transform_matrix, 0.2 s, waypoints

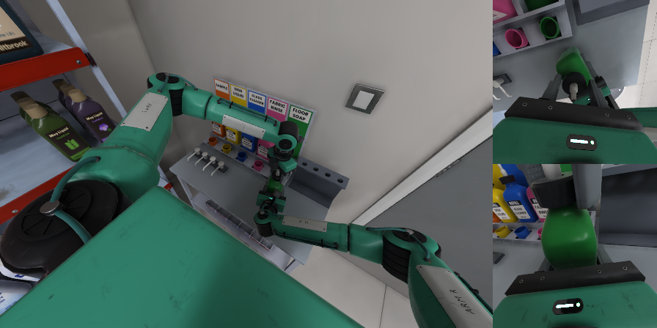R 541 166 82, 92 25 -29, 26 -96 0, 62. L 532 162 180, 1 0 -100, -45 -89 0, 54. Base. Camera 121 44 737, 54 35 -76, 55 -84 0
right matrix: 0.284 0.263 0.922 0.541 0.077 -0.965 0.251 0.166 0.956 0.000 -0.295 0.082; gripper: 0.062
left matrix: 0.891 -0.454 0.006 0.532 -0.454 -0.891 -0.003 0.162 0.006 0.000 -1.000 0.180; gripper: 0.054
base: 0.000 0.000 0.000

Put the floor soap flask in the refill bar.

right matrix: 0.285 0.265 0.921 0.541 0.077 -0.964 0.253 0.166 0.956 -0.001 -0.295 0.082; gripper: 0.057
left matrix: 1.000 -0.019 0.005 0.532 -0.019 -1.000 -0.001 0.162 0.005 0.001 -1.000 0.180
